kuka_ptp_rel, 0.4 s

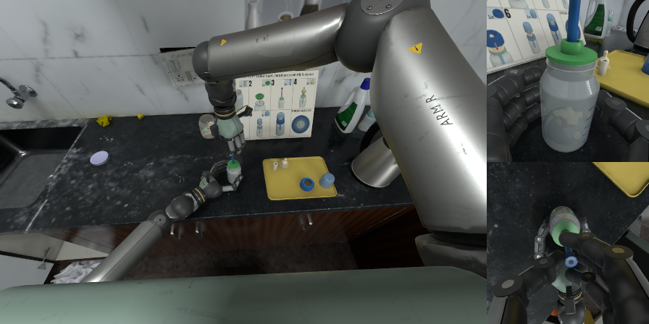R joints 111 -3 -119 78 -70 30 -53, 537 22 188, -7 -7 -99, -75 -66 10, 9, tips 0 -11 145, 23 0 145, 0 15 148, -23 2 145. L joints -2 29 -31 101 -14 8 110, 529 24 58, 65 -75 -9, -76 -65 0, 54, tips 0 37 145, 23 -34 147, 0 -35 147, -23 -35 147. Torso joints 776. Base. Head -2 54. Camera 128 -1 673, 59 -2 -81, -4 -100 0

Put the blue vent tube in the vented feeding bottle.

R: PTP_REL {A1 -3.75, A2 -0.50, A3 -1.45, A4 -0.70, A5 2.14, A6 -3.07, A7 0.60}
R: GRIP(0.0)
R: SET_middle({middle_x 0.0, middle_y -1.4, middle_z -0.8})
L: GRIP(38.9)
